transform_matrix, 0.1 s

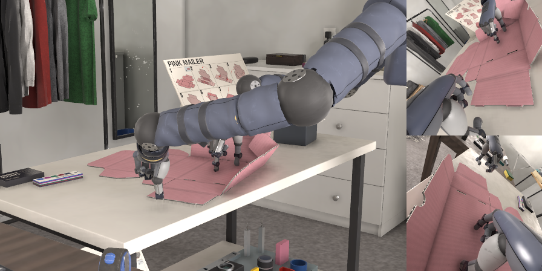R 525 10 17, 1 0 -100, 34 94 1, 44, tips 15 6 124, 15 87 125, 6 43 75, -10 40 66, -21 39 59. L 559 323 27, 13 -21 -97, -49 84 -24, 29, tips 16 -16 107, 16 -77 108, 6 -44 74, -9 -40 66, -21 -39 59. Base. Camera -44 1423 413, 40 -89 -21, -91 -41 0
right matrix: -0.941 0.339 0.012 0.525 0.339 0.941 0.002 0.010 -0.010 0.006 -1.000 0.017; gripper: 0.044; thumb: 0.015 0.006 0.124; index: 0.015 0.087 0.125; middle: 0.006 0.043 0.075; ring: -0.010 0.040 0.066; little: -0.021 0.039 0.059
left matrix: -0.863 -0.489 0.126 0.559 -0.505 0.838 -0.208 0.323 -0.004 -0.243 -0.970 0.027; gripper: 0.029; thumb: 0.016 -0.016 0.107; index: 0.016 -0.077 0.108; middle: 0.006 -0.044 0.074; ring: -0.009 -0.040 0.066; little: -0.021 -0.039 0.059
base: 0.000 0.000 0.000

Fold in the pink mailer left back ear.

right matrix: -0.941 0.340 -0.005 0.522 0.340 0.940 -0.016 0.006 -0.001 -0.017 -1.000 -0.004; gripper: 0.029; thumb: 0.019 0.014 0.125; index: 0.015 0.083 0.126
left matrix: -0.861 -0.487 0.148 0.580 -0.508 0.839 -0.193 0.302 -0.030 -0.242 -0.970 0.039; index: 0.016 -0.078 0.108; ring: -0.010 -0.040 0.066
